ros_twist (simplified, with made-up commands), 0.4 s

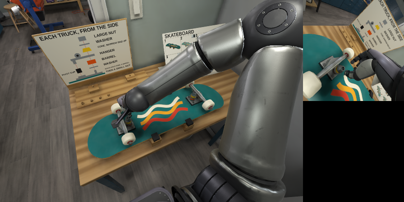R 441 -70 165, 0 0 -100, 98 20 0, 15, tips 12 20 104, 13 59 106, 5 36 62, -9 34 55. Base. Head -25 52. Camera 119 -34 636, 56 -26 -79, -42 -91 0

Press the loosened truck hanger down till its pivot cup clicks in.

twist: {linear: {x: 0.001, y: 0.059, z: -0.029}, angular: {x: 0.00, y: 0.00, z: 0.22}}
gripper: {position: 0.008}
thumb: {thumb_x: 0.000, thumb_y: 0.013, thumb_z: 0.000}
index: {index_x: 0.000, index_y: -0.014, index_z: 0.000}
middle: {middle_x: 0.000, middle_y: 0.000, middle_z: 0.000}
ring: {ring_x: 0.000, ring_y: 0.000, ring_z: 0.000}
cmd_vel: {linear: {x: 0.000, y: 0.000}, angular: {z: 0.000}}
head: {pan: 0.00, tilt: 0.00}
